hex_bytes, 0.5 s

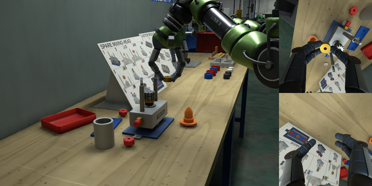R 162 190 1229, 0 100 -1, 34 -1 -94, 51, tips 0 -35 145, 12 33 147, -12 33 147. L 83 182 859, 0 100 0, -100 0 5, 19, tips 0 20 145, 12 -17 147, -12 -16 146. Base. Camera 365, -1 26 96, 100 3 0

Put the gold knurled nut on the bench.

7FB80080080080080098D800800800800800800800800800B33967C038107F77B0F76800800800800800800800800800800800800
